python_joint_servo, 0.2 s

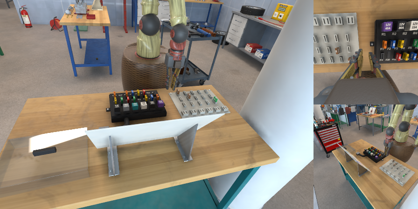R joints -16 -8 39 119 -2 29 10, 382 94 109, 1 -2 -100, 14 -99 2, 20. Torso joints 269. Camera 1174 -132 606, -77 16 -61, 13 99 9
arm.servo_j([-0.274, -0.142, 0.681, 2.084, -0.042, 0.513, 0.171])
arm.gripper.move(0.020)
torso.move(0.269)

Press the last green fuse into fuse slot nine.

arm.servo_j([-0.402, -0.097, 0.675, 2.033, -0.011, 0.522, 0.272])
